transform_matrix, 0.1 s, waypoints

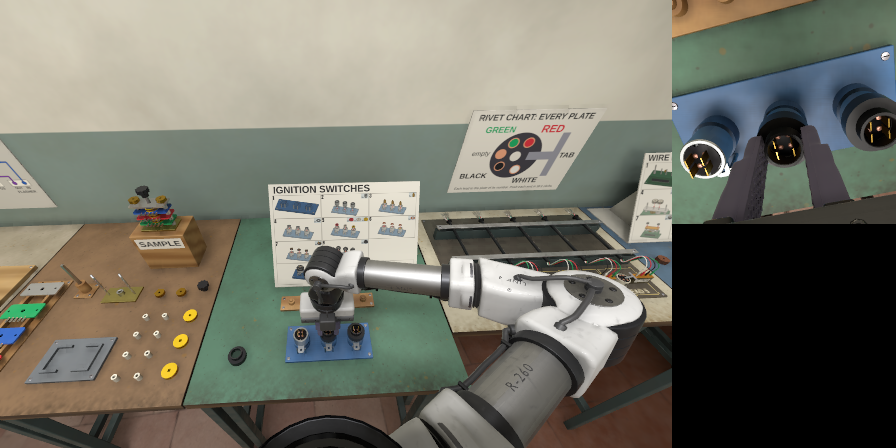R 576 -1 67, 0 0 -100, 0 -100 0, 27. Base. Camera 253 -4 682, 75 -4 -66, -5 -100 0
matrix: 1.000 0.000 0.003 0.576 0.000 -1.000 -0.002 -0.001 0.003 0.002 -1.000 0.067; gripper: 0.027
base: 0.000 0.000 0.000

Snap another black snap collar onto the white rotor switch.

matrix: 1.000 0.005 0.004 0.576 0.005 -1.000 -0.007 -0.001 0.004 0.007 -1.000 0.072; gripper: 0.019
